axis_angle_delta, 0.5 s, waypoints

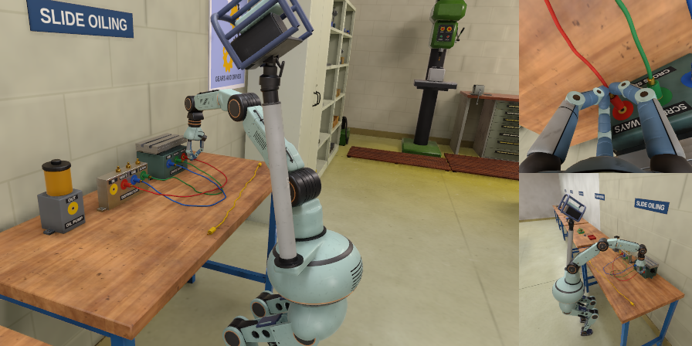R 588 -171 76, 4 1 -100, 76 65 4, 0, tips 0 -2 146, 12 7 146, -6 1 143. Base. Camera -528 1111 575, 48 -82 -32, -85 -52 5

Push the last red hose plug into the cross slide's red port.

position: 0.3 0.3 0.1; rotation: 0.23 -0.97 0.01 15.7; gripper: 2.6; thumb: 0.0 2.4 -1.8; index: -3.0 -1.8 -2.4; middle: 2.4 -1.1 -1.9
base: 0.0 0.0 0.0
